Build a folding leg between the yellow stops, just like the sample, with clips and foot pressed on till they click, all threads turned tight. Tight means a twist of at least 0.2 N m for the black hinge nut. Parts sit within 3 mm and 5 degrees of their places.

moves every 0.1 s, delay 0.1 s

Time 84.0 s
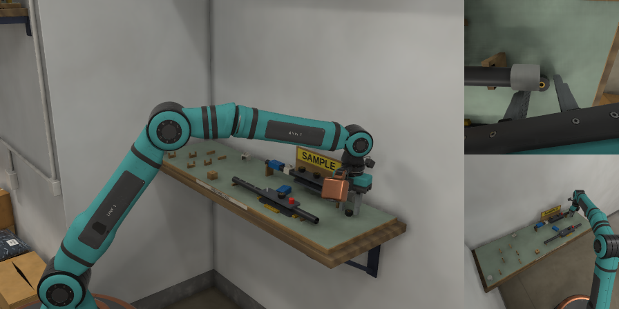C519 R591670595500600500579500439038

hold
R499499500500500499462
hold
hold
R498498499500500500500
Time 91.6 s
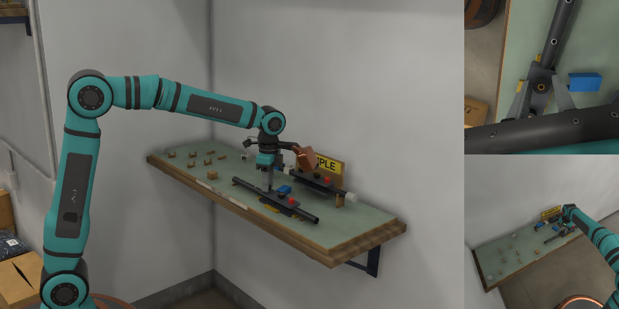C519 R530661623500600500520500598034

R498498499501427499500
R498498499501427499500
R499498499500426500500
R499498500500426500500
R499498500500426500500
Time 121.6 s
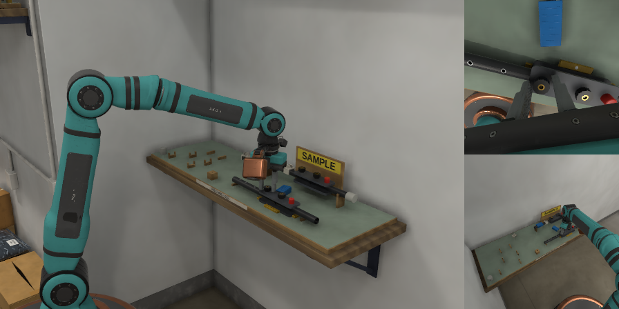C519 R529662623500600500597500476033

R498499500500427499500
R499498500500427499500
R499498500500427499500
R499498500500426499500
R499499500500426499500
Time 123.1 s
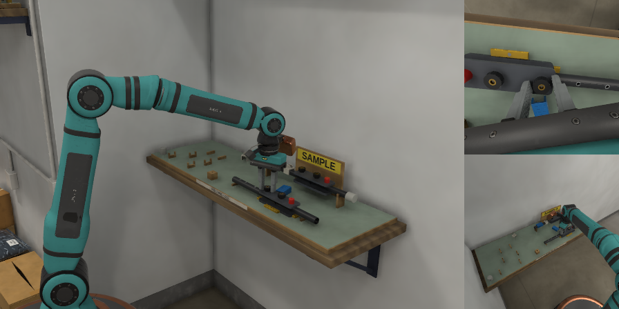C519 R529662623500600500412500547033

R499499500500427500500
R499499500500427500500
R499499500500427500500
R499498500500429500500
R499498500500443500500
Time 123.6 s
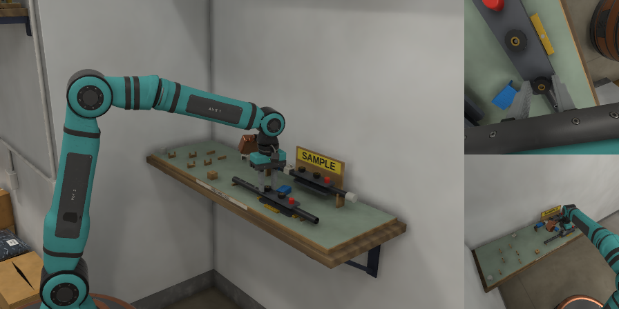C519 R529662623501600500418501443033

R499498500500460500500
R499499499499478500500
hold
R499499500500496500500
R499498500500499500467
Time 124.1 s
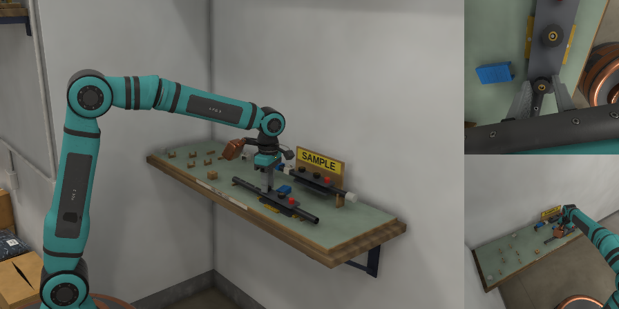C519 R529662623500600500451500413033

hold
hold
hold
R499499500500504500500
R499499500500521500500
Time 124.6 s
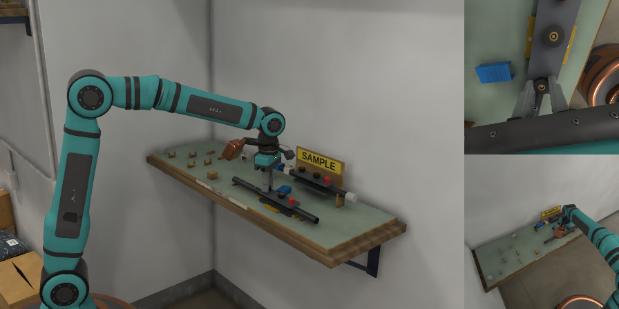C519 R529662623500600500451500413022

R499499500500542500500
R499499500500558500500
R499499500500566500500
R499499500501569500500
R498499500501570499500
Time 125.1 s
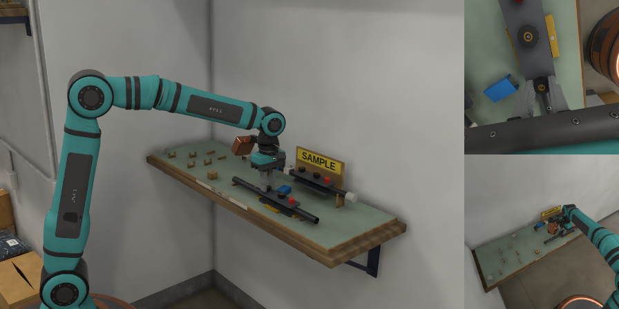C519 R529662623500600500414500448022

R499499500501570499500
R499499500501570500500
R499499500501570500500
R499498500501570500500
R499499500501571500500
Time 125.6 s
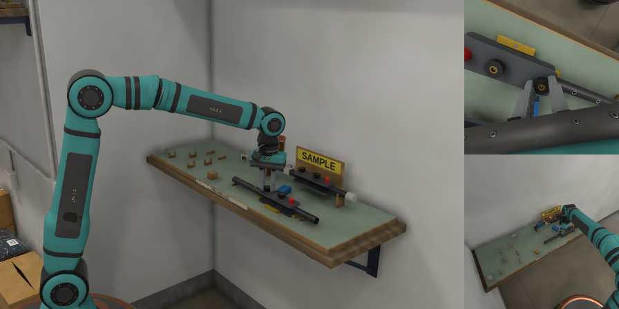C519 R529662623500600500412500547022

R499498500501567500500
R499498500501550500500
hold
hold
R499498500500506499500
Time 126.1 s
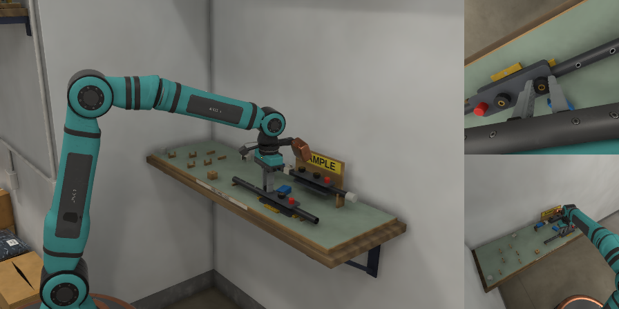C519 R529662623500600500461500592022

hold
hold
R499498500500502500500
hold
hold
R499498500500502500513
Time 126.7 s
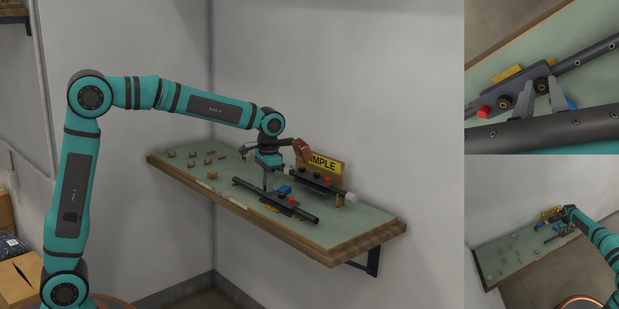C519 R529662623500600500464500593022

hold
hold
hold
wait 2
R499487499
R499475500501499499500
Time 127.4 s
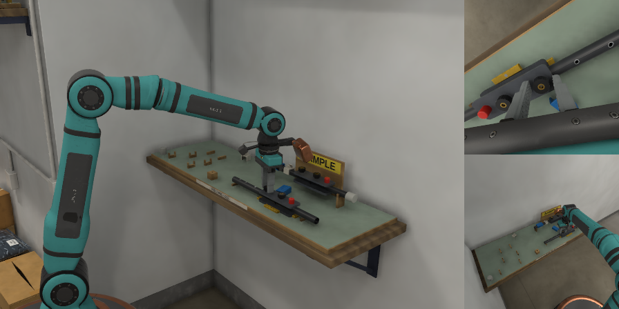C519 R529662623500600500466500594035

R502468502504495497500
R505470505507490494500
R509481508509486492500
R511492509511484490500
R511501510511484489500
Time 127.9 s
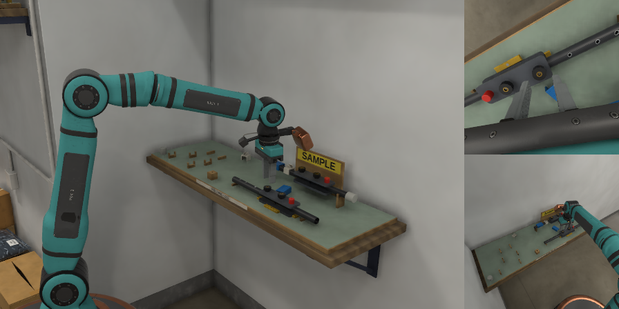C519 R531653624506600507456496590035

R512506510512483488505
R512507510512483487500
R511509510511483486504
R512509510511484485500
R511509510510484485500
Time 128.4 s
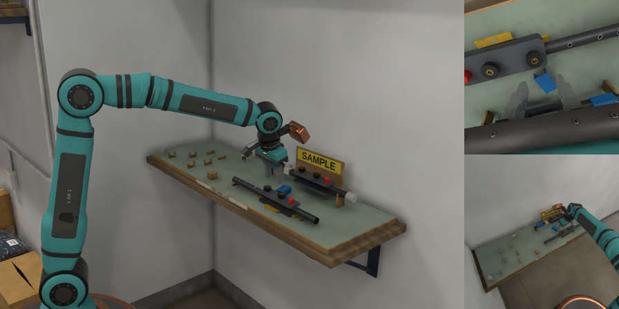C519 R536656628518595525436492576044

R512509509509485485500
R511509509509486485500
R509508508507488487500
R506507506506491489500
R504504503503494493500
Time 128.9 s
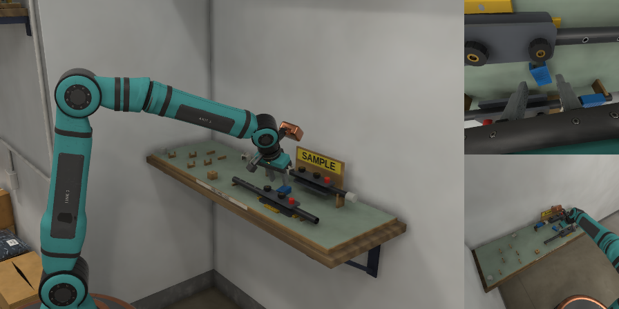C519 R541660632529587540421498562044

hold
hold
R499499500
hold
hold
R501506504
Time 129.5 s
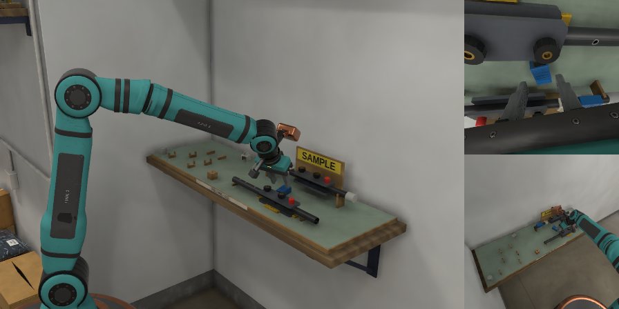C519 R542661633531585543419500559044

R504513508
R505518510
R506518510
R505516509
R504514508
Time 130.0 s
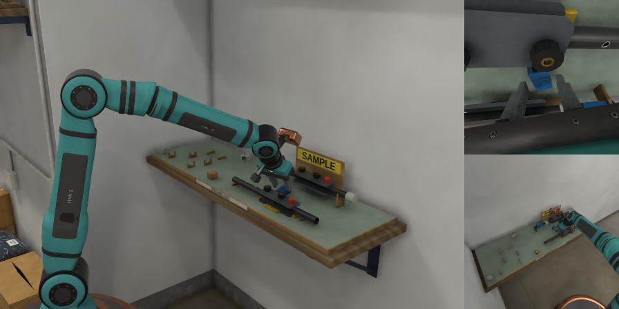C519 R544667636531585543419500559044

R503509505
R501504503
hold
R499499500501500500460
R499499500501500500460
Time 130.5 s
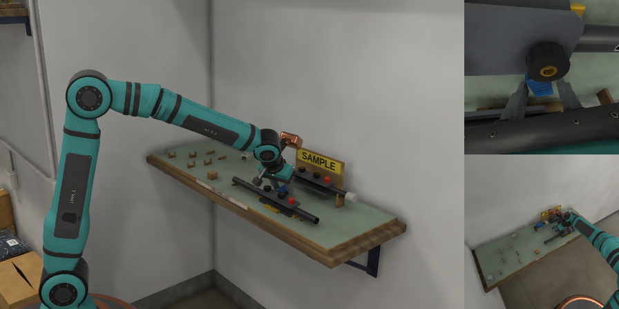C519 R545670638531585543419500559032

R499498499500500500468
hold
hold
hold
R497484501500498500500
R494470502499495500500
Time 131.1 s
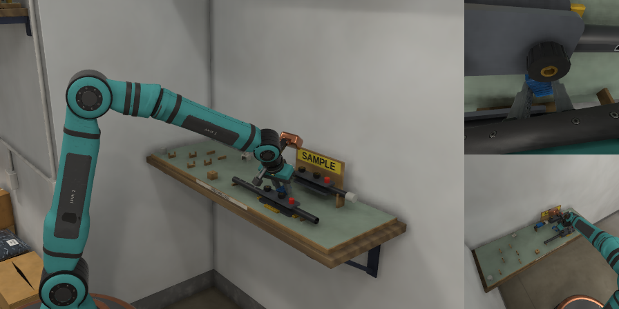C519 R545670637531585543419500559030

R487464504497489500500
R480469505495482501500
R475479507494477501500
R473487508494474502500
R473492509495474502500
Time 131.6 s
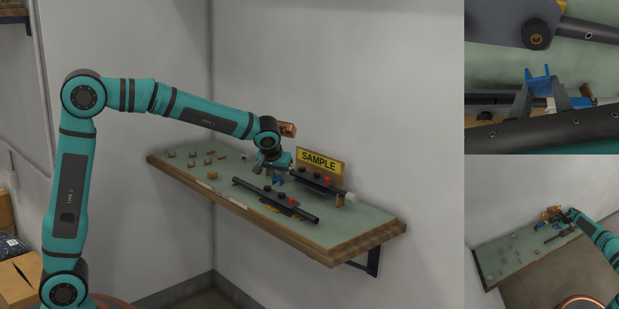C519 R539659639522587543409502542030

R473495509496473502500
R472497509497473502500
R472498509498473502500
R472498509499473502500
R472499509500473502500
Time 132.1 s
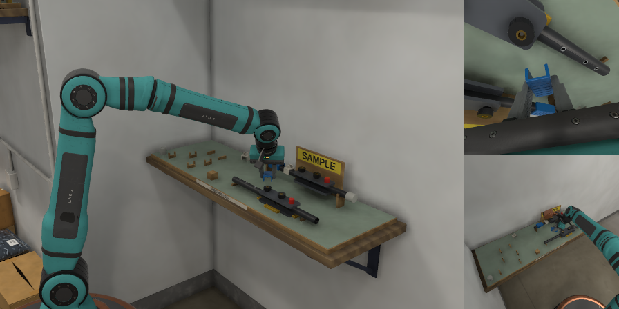C519 R529658643505590544400502507030

R472499509501472502500
R472500508502472503500
R473501508503473503500
R473502508504473503500
R473502509505473503500
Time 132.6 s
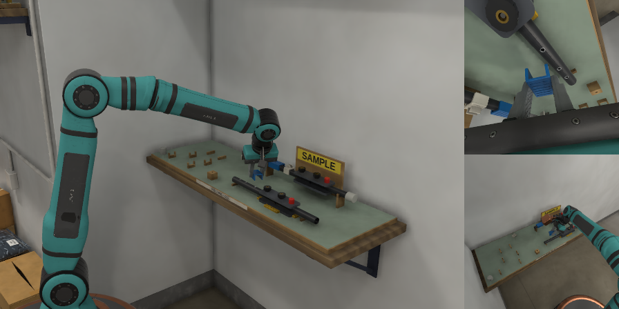C519 R520658646488589544403500474030

R473502509505474502500
R477502507505478502500
R481502505504483502500
R488501503503489502500
hold
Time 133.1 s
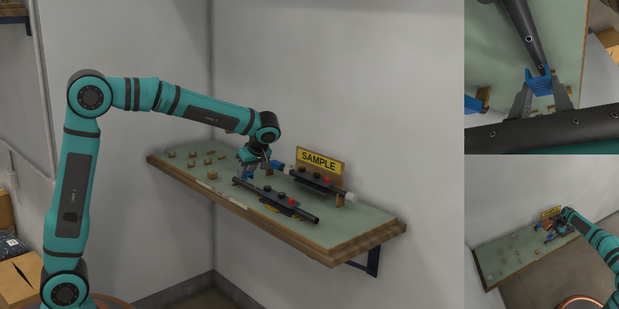C519 R510660649471586543418500443030

hold
hold
hold
R499502499
R499505499
R499509499
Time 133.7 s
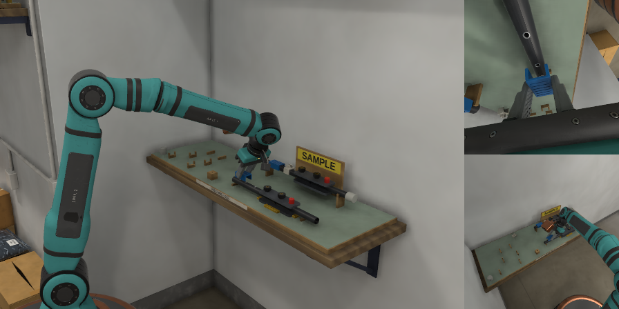C519 R509660650469585542420500441030

R499510499
R499511500
R498511500
R499510500
R499510500
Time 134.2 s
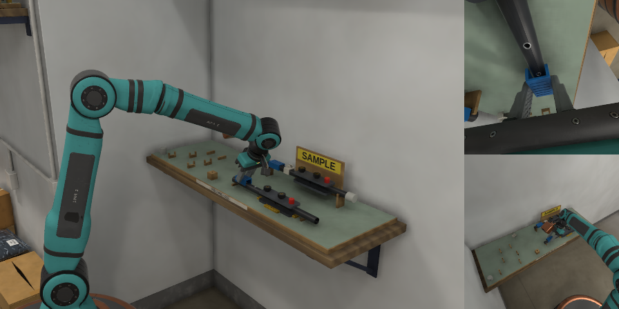C519 R509665650469585542420500441030

R499510499
R499510499
hold
hold
R499508500
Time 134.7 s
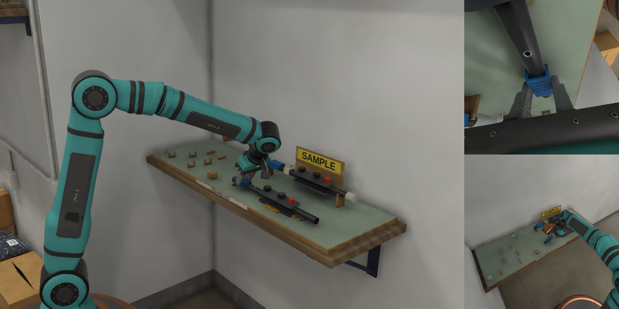C519 R509667650469585543420500441030

hold
hold
R499504500
R499499500
R499497500
R499496500
R498495499
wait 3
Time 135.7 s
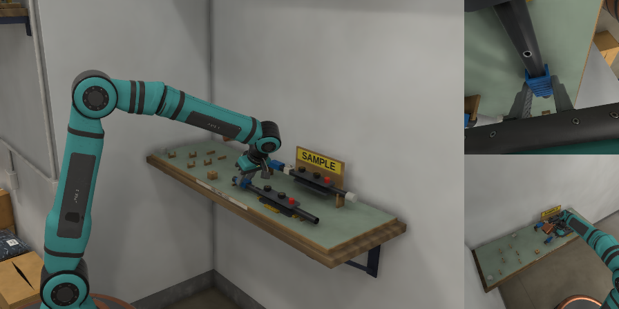C519 R509666650468584543420500441030

hold
R499500500
R499502500
hold
R499500500500500499512
hold
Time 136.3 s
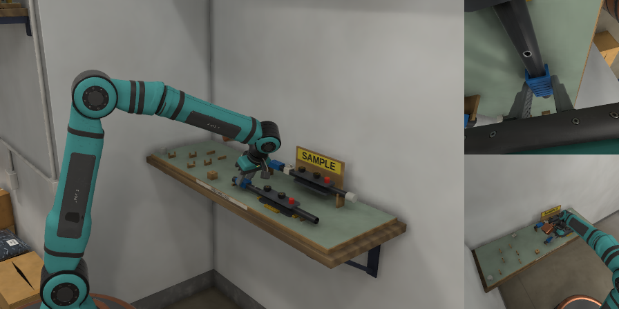C519 R509667650469585543420500441030

hold
hold
R499498499
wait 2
R502486497500501500500
R504474497499503500500
R506465506499509499500
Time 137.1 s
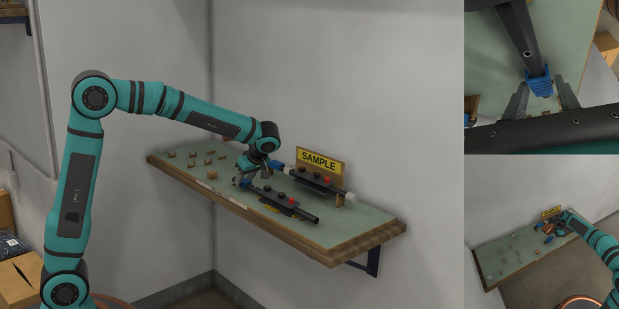C519 R510665649469585543419500441042

R505466520498515497500
R502474534498521496500
R501483542499524496500
R499490546500525496500
R499495547501526496500
